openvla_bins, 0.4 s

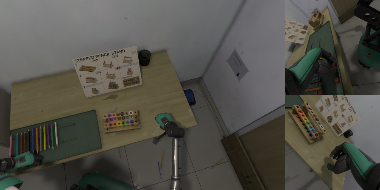R 108 172 1071, 9 38 92, -50 -78 37, 24, tips 15 27 124, 21 66 125, 4 66 126, -13 67 122, -28 69 110. L -636 407 1096, -1 44 90, -89 41 -21, 9, tips 15 -34 124, 24 -59 126, 6 -59 125, -10 -40 64, -21 -39 58. Base. Camera 1937, 1 -44 -90

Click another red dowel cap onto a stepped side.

128 128 128 128 128 128 64 128 128 128 128 128 128 128 128 128 128 128 128 128 128 128 128 128 128 128 128 128 0 128 128 128 128 129 127 128 129 128 128 128 126 129 127 126 128 128 128
